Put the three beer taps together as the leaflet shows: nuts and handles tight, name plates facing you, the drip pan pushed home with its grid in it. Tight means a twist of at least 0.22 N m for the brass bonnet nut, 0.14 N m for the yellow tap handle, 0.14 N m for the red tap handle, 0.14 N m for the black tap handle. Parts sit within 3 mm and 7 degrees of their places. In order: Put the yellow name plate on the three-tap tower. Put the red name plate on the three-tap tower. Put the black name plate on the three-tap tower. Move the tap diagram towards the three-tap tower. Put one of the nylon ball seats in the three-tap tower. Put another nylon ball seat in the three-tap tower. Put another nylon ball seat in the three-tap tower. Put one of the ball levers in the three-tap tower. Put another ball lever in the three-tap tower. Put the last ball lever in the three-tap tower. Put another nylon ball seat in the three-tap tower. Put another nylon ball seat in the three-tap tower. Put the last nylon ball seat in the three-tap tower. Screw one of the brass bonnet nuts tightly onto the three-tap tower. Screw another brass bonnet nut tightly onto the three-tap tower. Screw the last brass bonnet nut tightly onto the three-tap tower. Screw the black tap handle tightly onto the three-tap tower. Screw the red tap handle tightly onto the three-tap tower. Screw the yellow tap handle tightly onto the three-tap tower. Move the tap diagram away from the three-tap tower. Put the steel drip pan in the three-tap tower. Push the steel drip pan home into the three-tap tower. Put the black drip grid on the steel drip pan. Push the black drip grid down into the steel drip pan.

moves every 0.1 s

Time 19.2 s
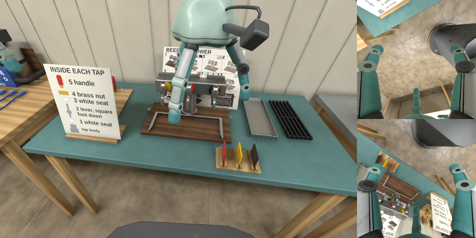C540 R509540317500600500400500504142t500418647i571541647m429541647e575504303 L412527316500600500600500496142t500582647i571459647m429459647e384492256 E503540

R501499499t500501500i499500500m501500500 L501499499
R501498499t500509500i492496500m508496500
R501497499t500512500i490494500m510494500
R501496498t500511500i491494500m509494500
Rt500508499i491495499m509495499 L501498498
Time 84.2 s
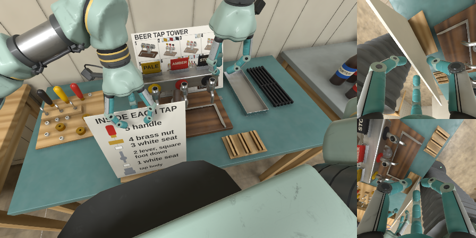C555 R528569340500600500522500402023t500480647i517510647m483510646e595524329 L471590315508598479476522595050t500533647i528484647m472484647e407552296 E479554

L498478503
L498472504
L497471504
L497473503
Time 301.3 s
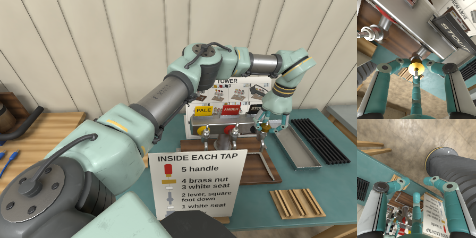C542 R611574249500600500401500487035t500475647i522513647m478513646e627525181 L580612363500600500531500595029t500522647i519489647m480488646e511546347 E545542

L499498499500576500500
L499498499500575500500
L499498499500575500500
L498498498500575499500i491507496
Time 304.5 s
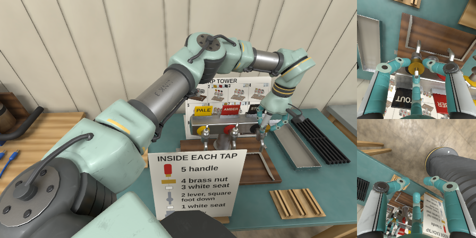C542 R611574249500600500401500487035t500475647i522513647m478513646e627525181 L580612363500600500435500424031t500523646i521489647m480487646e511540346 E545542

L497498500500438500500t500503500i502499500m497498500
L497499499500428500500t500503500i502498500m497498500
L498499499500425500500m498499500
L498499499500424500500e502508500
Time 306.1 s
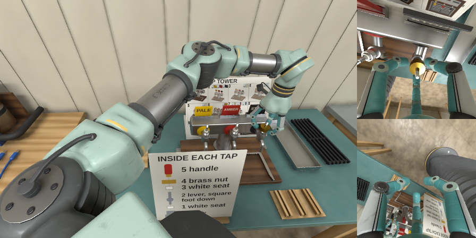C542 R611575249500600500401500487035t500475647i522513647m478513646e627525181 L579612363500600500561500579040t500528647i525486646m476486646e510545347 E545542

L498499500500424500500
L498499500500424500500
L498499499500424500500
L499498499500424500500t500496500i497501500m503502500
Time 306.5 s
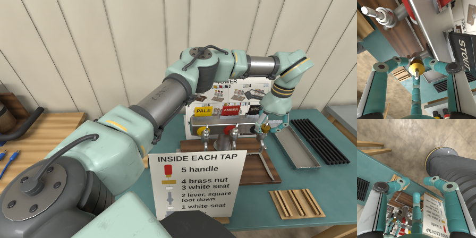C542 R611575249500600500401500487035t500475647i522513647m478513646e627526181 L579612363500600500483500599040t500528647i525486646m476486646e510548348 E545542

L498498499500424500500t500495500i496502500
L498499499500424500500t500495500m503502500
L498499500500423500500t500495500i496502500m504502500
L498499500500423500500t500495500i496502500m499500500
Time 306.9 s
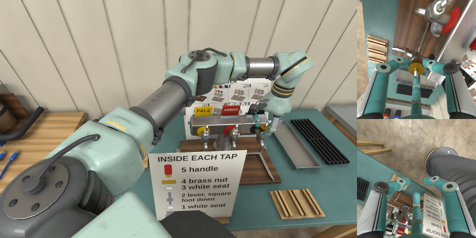C542 R611575249500600500401500487035t500475647i522513647m478513646e627526181 L579612363500600500416500554033t500523647i521488646m478486647e510550348 E545542

L498499500500423500500t500499500i499500500m500501500
L498499499500431500500t500497499i495502498m505504498
L499499499500470500500t500494497i490504495m509506496
L499499500500514500500t500492496i487505494m511506495
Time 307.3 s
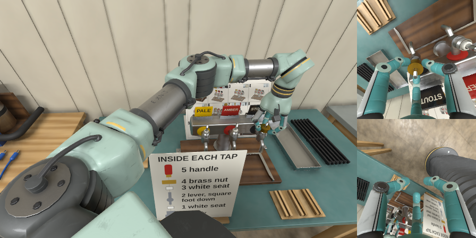C542 R611575249500600500401500487035t500475647i522513647m478513646e628526181 L579612363500600500401500485030t500521647i522490647m479488646e510553348 E545542

L499498500500551500500t500496498i490502497m507504498
L498498500500568499500i491502497m507502498
L498498500500574499500i492502497
L498498500500575500500t500495498i491503497m509502497
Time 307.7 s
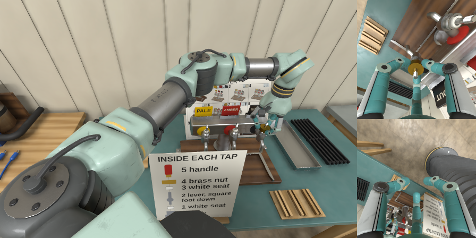C542 R611575249500600500401500487035t500475647i522513647m478513646e627526181 L579612363500600500406500534030t500521646i520489646m478489647e510551348 E545542

L499498499500575500500t500494498i490504496m511502496
L499498499500575500500t500493497i489505495m512503495
L499498499500576500500
L498498498500576500500
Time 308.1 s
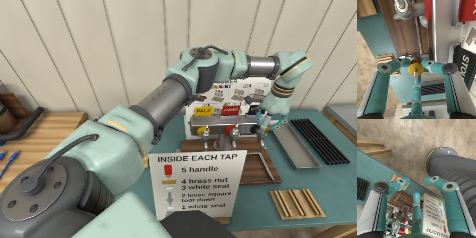C542 R611575249500600500401500487035t500475647i522513647m478513646e627525180 L579612363500600500470500595029t500521646i520489646m478489646e510548347 E545542

L498498498500576500500i490504496m512502496
L498498497500576500500
L498498497500576500500
L497498497500576500500
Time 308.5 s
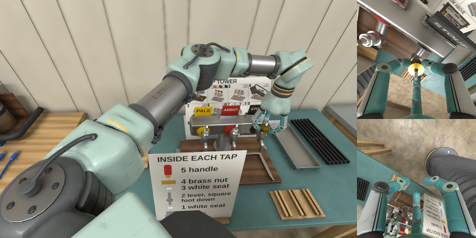C542 R611575249500600500401500487035t500475647i522513647m478513646e627525180 L579612363500600500550500587029t500521646i520490646m478489646e510546347 E545542

L497498497500576500500
L497498498500575500500
L496498498500575500500
L496498498500575500500
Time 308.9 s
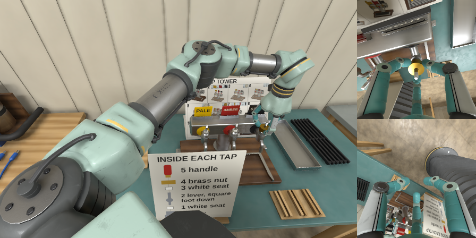C542 R611575249500600500401500487035t500475647i522513647m478513646e627525180 L580612363500600500597500523029t500522646i520490646m478489646e510544347 E545542

L496498498500576501500
L496498499500576501500t500493497i488503495m512501496
L496498499500576501500
L495498499500575500500i489502495
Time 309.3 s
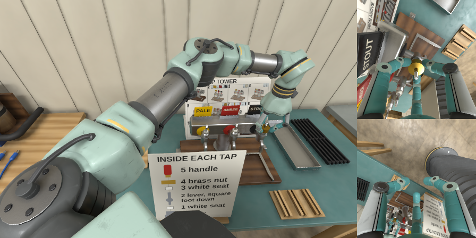C542 R611575249500600500401500487035t500475647i522513647m478513646e627525180 L580613363500600500583500444029t500522646i521491646m479489646e511543346 E545542

L495498500500575500500
L495498500500575500500
L496498501500576500500
L496498501500576500500
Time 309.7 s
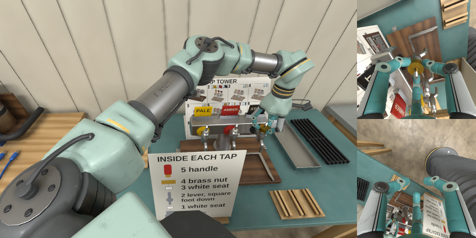C542 R611575249500600500401500487035t500475647i522513647m478513646e627525181 L580613362500600500526500403030t500521646i522490646m480488646e511542346 E545542

L496498501500576500500
L497498501500572500500t500494498i487502495
L497498501500552500500
L497498501500530500500
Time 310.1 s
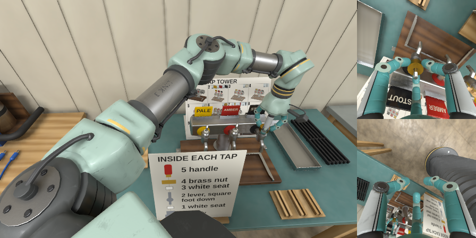C542 R611575249500600500401500487035t500475647i522513647m478513646e627525181 L580613362500600499442500418029t500521646i521490646m480487646e511541346 E545542

hold
hold
hold
hold
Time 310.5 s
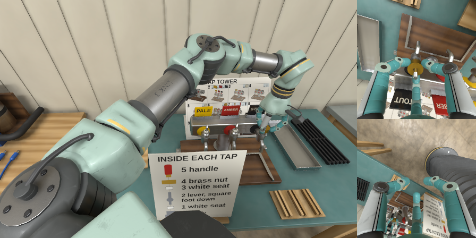C542 R611575249500600500401500487035t500475647i522513647m478513646e627525181 L579613362500600499434499425029t500521646i521489646m480487646e511541346 E545542

L498498501501503500500t500498499i493501498m505501498
L498498501501501500500t500500499i500501500m501500500
L498498501501482500500t500502500i501499500m499499500
L498498501500458500500t500503500i502498500m498498500
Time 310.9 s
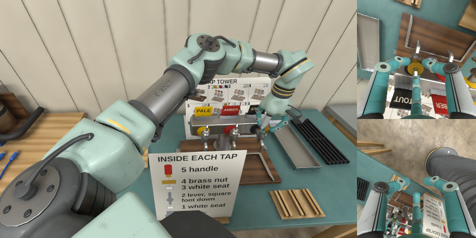C542 R611575249500600500401500487035t500475647i522513647m478513646e627525181 L580613363500600500439500421033t500523646i523489646m479487646e511541346 E545542

L498498501500438500500t500503500i502497500m497498500
L497499500500428500500m498499500e502508500
L498499499500425500500
L498499499500424500500i500501500
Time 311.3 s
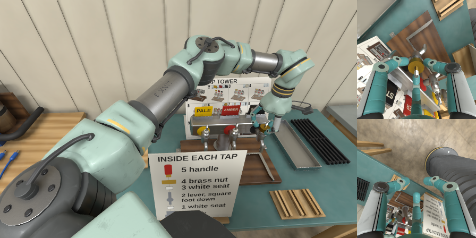C542 R611575249500600500401500487035t500475647i522513647m478513646e627525181 L579612363500600500510500400038t500525646i525487646m477486646e511542346 E545542

L498499499500424500500t500502500i499500500
L498499500500424500500
L498499500500424500500i500499500
L498499500500423500500t500501500m499500500
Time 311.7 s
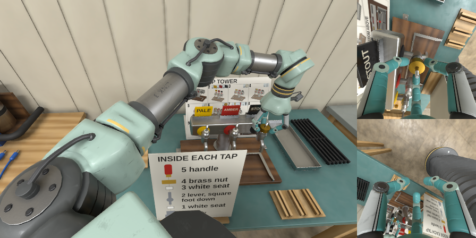C542 R611575249500600500401500487035t500475647i522513647m478513646e627525181 L579612363500600500573500432038t500527646i524487646m477486646e511543347 E545542

L498499499501423500500
L498499499501424500500
L498499499500424500500t500501500
L498499499500424500500i500499500
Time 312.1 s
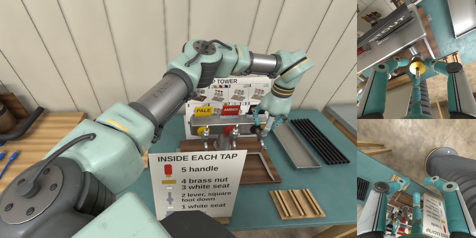C542 R611575249500600500401500487035t500475647i522513647m478513646e627525181 L579612363500600500600500508040t500528646i525486646m476486646e511544347 E545542

L498499499500424500500
L499499499500424500500
L498499499500424500500e503511500
L499498499500424500500
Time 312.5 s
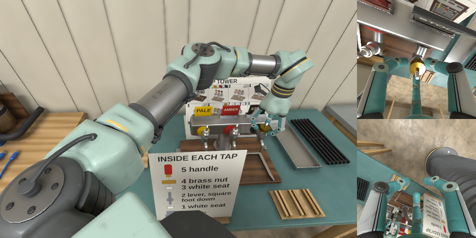C542 R611575249500600500401500487035t500475647i522513647m478513646e627525181 L579612363500600500553500585040t500528646i524486646m476486646e510545347 E545542

L498498500500423500500
L498499500500423500500
L498499500500423500500
L498499499500424500500
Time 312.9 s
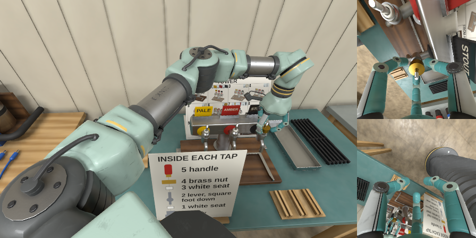C542 R611575249500600500401500487035t500475647i522513647m478513646e627525181 L579612363500600500473500596041t500528646i524486646m476486646e510548348 E545542

L498498499500424500500
L498499499500424500500t500497500i497502500m503502500
L498499499500424500500i496503500
L498499500500424500500t500496500m504503500
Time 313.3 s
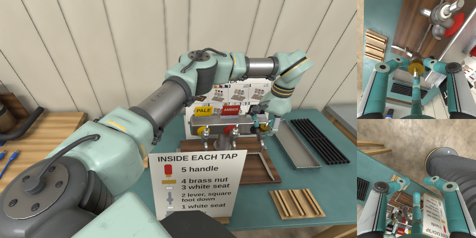C542 R611575249500600500401500487035t500475647i522513647m478513646e627525181 L579612363500600500411500545035t500526646i522487647m478487646e510550348 E545542

L498499500500424500500t500496501i496502500m504503500
L498499500500431500500i496502500m499500500
L498499500500469500500t500496501i499500500m499500500
L498499499500514500500t500495500
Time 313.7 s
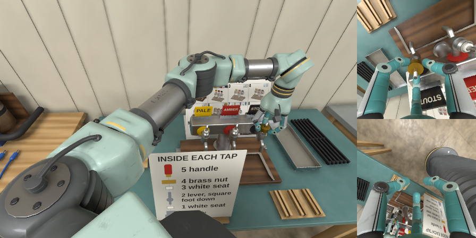C542 R611575249500600500401500487035t500475647i522513647m478513646e627525181 L579612363500600500401500486033t500522647i522489647m477487647e510552348 E545542

L498499500500551500500t500494500
L499499500500568500500t500494497i490505496m508505497
L499498500500574500500t500490494i483510492m515509493
L499498500500575500500t500485491i477514487m522512489
